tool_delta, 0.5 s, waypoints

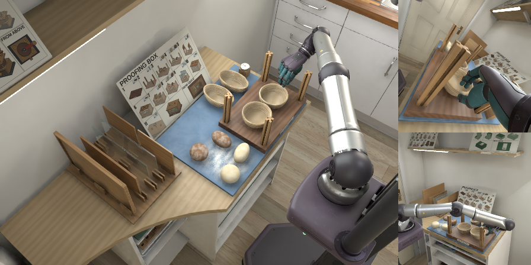R 363 1175 1078, -28 93 -24, -75 -37 -55, 20, tips 15 29 124, 23 64 125, 7 65 125, -10 40 65, -22 39 60. Base. Camera 1283, -1 82 57, 100 1 0

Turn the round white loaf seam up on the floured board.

R513539496502509504555t500469500i500530500m500527500r500500500l500500499 B500500500
